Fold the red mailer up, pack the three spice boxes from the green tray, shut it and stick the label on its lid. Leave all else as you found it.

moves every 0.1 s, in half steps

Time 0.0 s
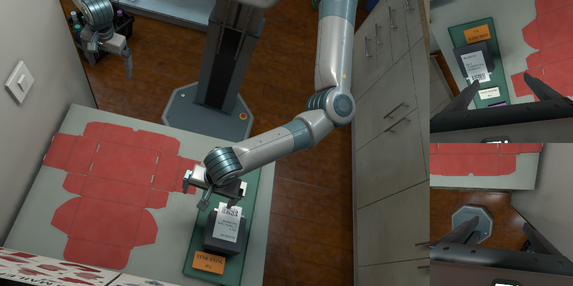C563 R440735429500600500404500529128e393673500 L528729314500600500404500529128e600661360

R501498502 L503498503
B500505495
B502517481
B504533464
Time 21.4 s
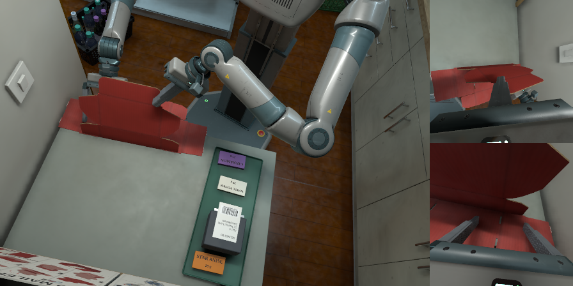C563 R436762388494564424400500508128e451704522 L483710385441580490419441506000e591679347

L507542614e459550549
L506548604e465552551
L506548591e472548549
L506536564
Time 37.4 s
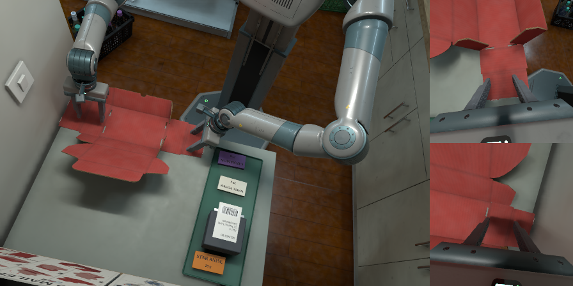C563 R423757390490599487401491510054e437694483 L516763377459591506515500599063e605659334

R436502476479504539460
R442502471478504541468
R449502451481502533500
R457504429487502525494
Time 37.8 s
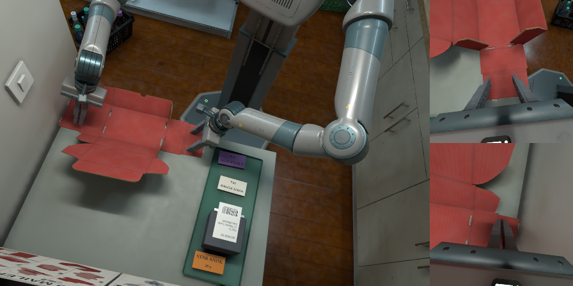C563 R413758384470592476405472514000e438696486 L516763377459591506515500599063e605659334

R467506402
R475506385
R482504375
R494506382498500496500
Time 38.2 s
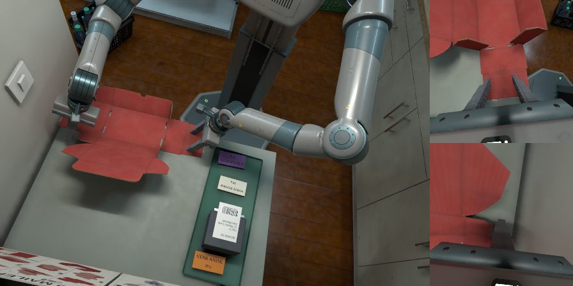C563 R409759366466591475406469515000e442696470 L516763377459591506515500599063e605659334

R528510414495500484500
R557510452491500471500
R564504494492500470500
R547492524493500475500
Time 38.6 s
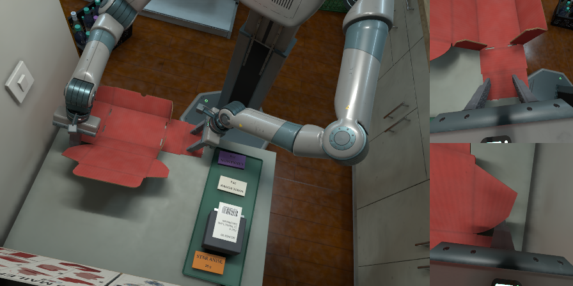C563 R417760358479593471403483516000e446696461 L516763377459591506515500599063e605659334

R523480546496498485500
R505472561
R504470572
R510474579
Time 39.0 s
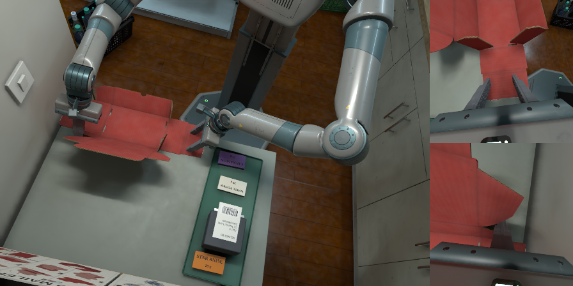C563 R419755367483594469402488515000e442697470 L516763377459591507516500599063e605659334

R525480575
R543488566
R561492549
R577496534
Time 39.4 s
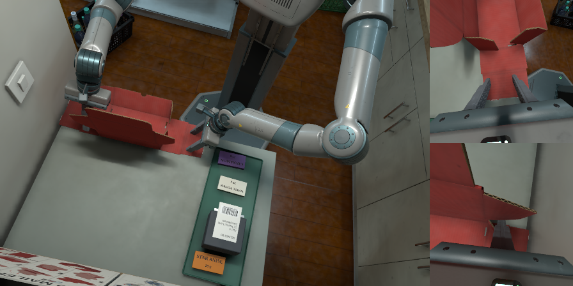C563 R424752377483594469402487515000e441698482 L516763377459591506516500599063e605659334

R581502514
R582508495
R576518476
R583530464
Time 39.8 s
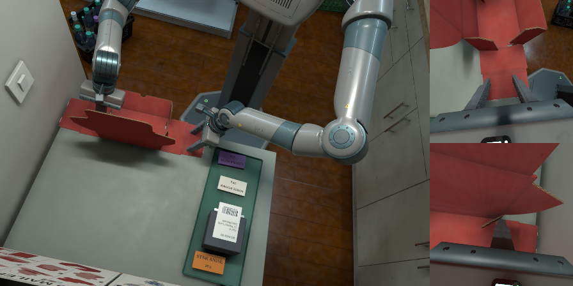C563 R437754377482594470402487516000e444701482 L516763377460591506515500599063e605658334

R566528464
R521508481
R477492511
R445474534
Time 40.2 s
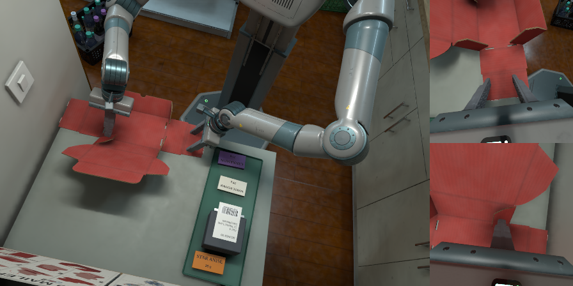C563 R441755375483594470402487515000e447704478 L516763377459591506515500599063e605659334

R422462540
R420458536
R441452524507502497500
R468450517515502493510
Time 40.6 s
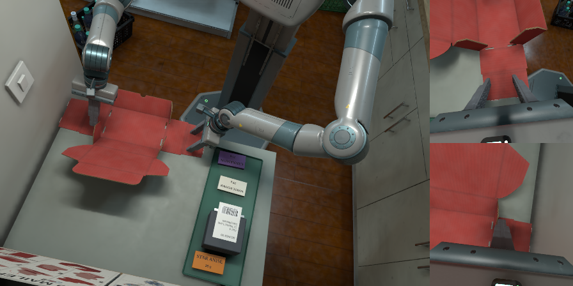C563 R430749380484594470402488515000e441698484 L516763377459591506515500599063e605659334

R493458503523502489509
R508472489531502485524
R515484476537502483500
R517486470540502482540
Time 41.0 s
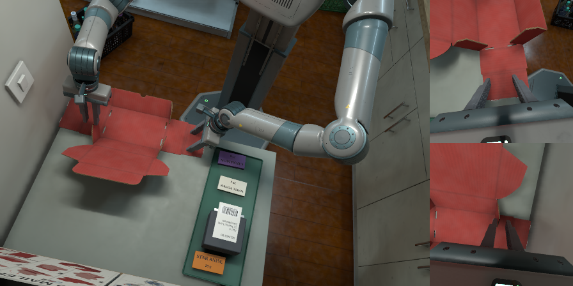C563 R430743379492599488401494515038e439693472 L516763377459591506515500599063e605659334

R518486471540502482500
R517484473537502483500e510448384
R513488482528502488500e505456418
hold
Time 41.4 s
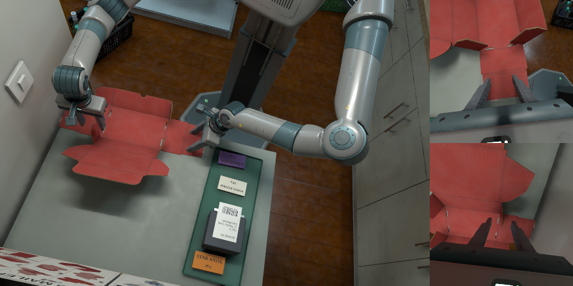C563 R432741375500600507401499515056e441686454 L516763377459591506515500599063e605659334

hold
hold
hold
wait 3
R498502499
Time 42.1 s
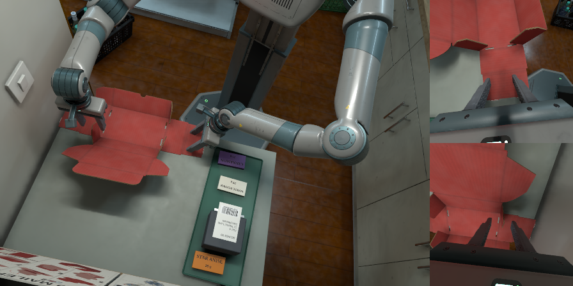C563 R432741375501600509401499516056e441685452 L516763377459591506515500599063e605659334

hold
R498502499
hold
hold
R501522506504500498500
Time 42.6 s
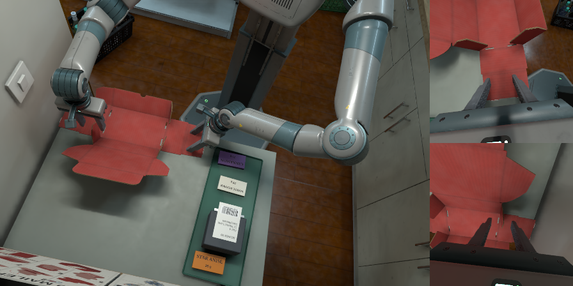C563 R432741375501600509401499516056e441685452 L516763377459591506515500599063e605659334

R505546511510500497500
R505564516514500498500
R505570516514500498500
R505570516514500498500
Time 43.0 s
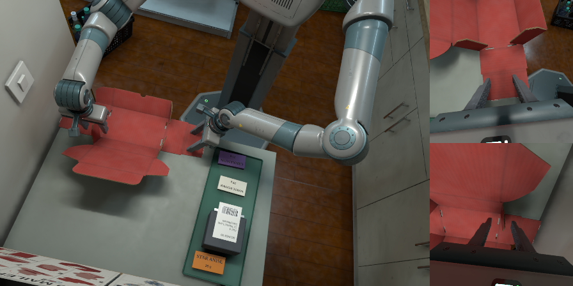C563 R433751377503599517401500516056e443687450 L516763377459591506515500599063e605659334

R505566516514500498500
R503546512
R504524505504500501472
R504508501
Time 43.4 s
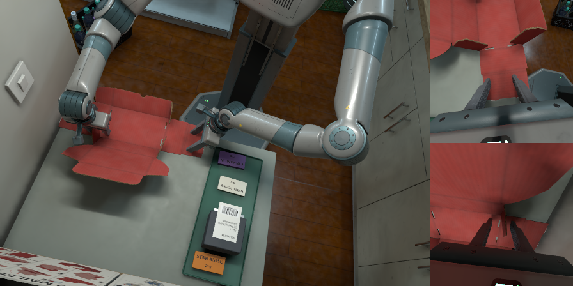C563 R434758379503598522401500516036e446688448 L516763377459591506515500599063e605659334

R506502499
hold
hold
hold
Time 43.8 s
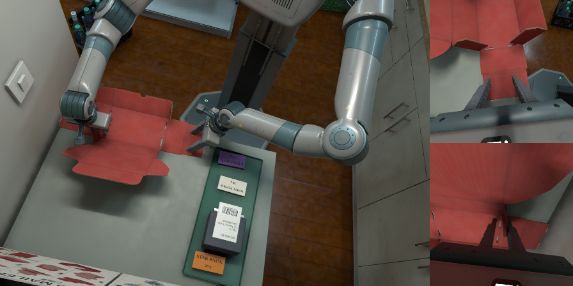C563 R434759379503598522401499516028e446689448 L516763377459591506515500599063e605659334

R500500500500500500472
hold
hold
hold
R500500503493500500500
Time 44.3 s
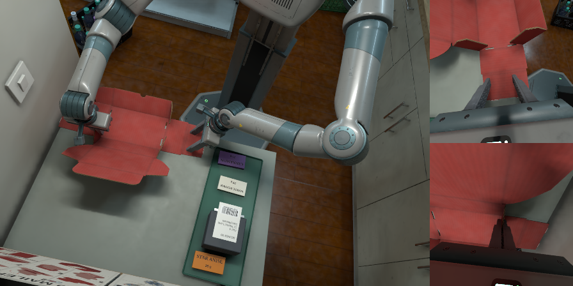C563 R434759379503598522401499516002e446689448 L516763377459591506515500599063e605659334

R501504506478500504500
R501506508464500506500
R501506508455500507500
R500508510455498507500
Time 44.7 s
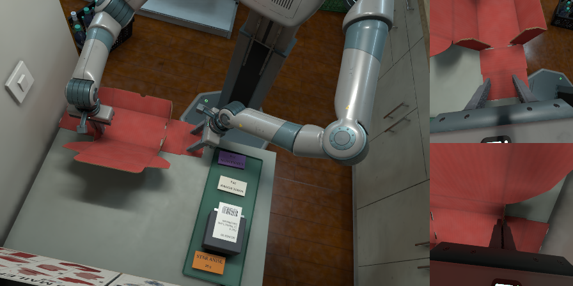C563 R434759379500600504401499516002e443694461 L516763377459591506515500599063e605659334

R501508508455498507500
R501508508455500507500
R500510507455500507500
R501510506455500507500
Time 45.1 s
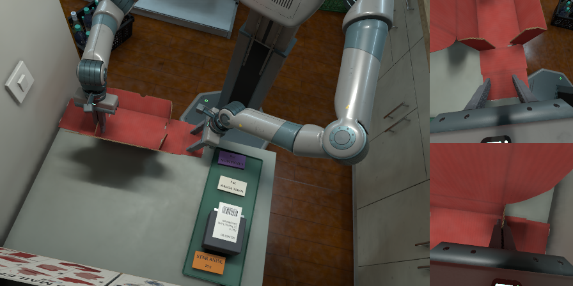C563 R435760381496597477401500516002e442699480 L516763377459591506515500599063e605659334

R501510506455500507500
R501514506458500507500
R500518503469500505500
R500524503480498503500
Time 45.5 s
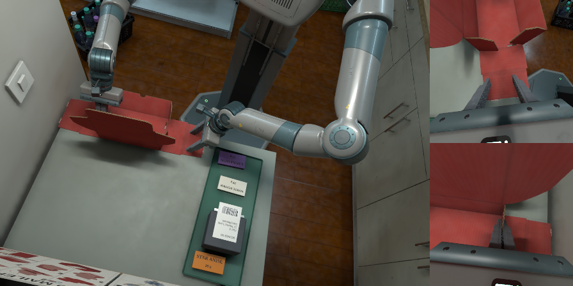C563 R435762381492588453401500516002e444703497 L515763377459591506515500599063e605659334

R500534503
R500538503 L502516501
L504496501
L513482509499500502500e514492495
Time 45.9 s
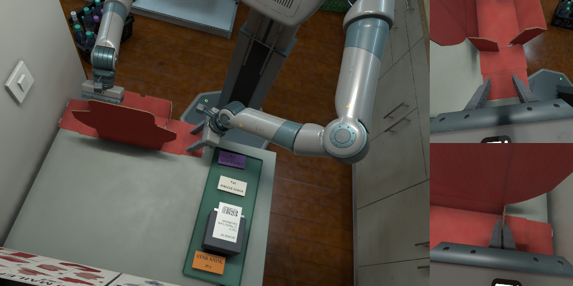C563 R435763382492585448401500515003e446704501 L515763377459591506515500599063e605659334

L530474524500498507500
L546478543500498517507
L563492563500498524500
L574502576500498530519
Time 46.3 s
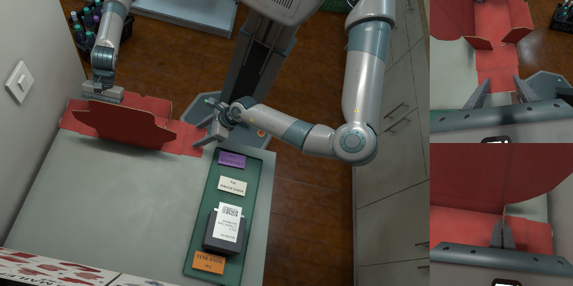C563 R435763382492585448401500515002e445704501 L522760383453588505514501599070e616664335

L577506581499498532500e644602550
L579508582500498534511e647596562
L578508584500498534500e648590575
L562516575500498530512e624580575
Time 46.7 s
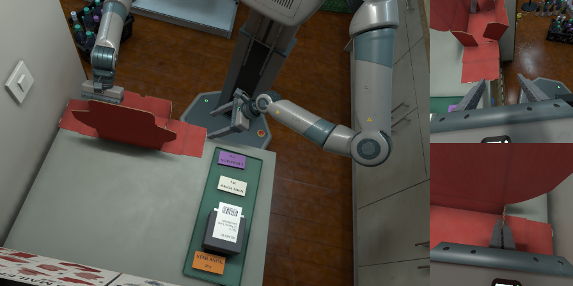C563 R435763382492585448401500515002e445703501 L535761397437578505512504599093e639680344

L529528558499498522500e576570565
L490544537499498514504e521560550
L459558522e477554535
L440564511e451550526
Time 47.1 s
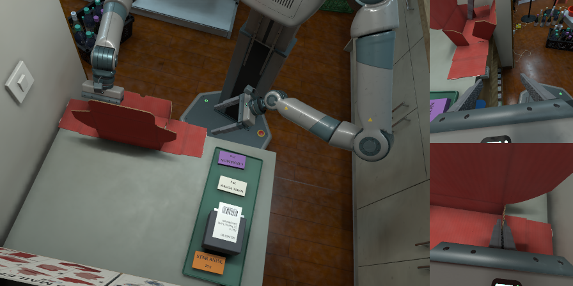C563 R435763382492585448401500515002e445703501 L538766404430571504511505599109e647691353

L435568507e439546523
L445558505500500500500e445536517
L466536503e465522511
L484516501
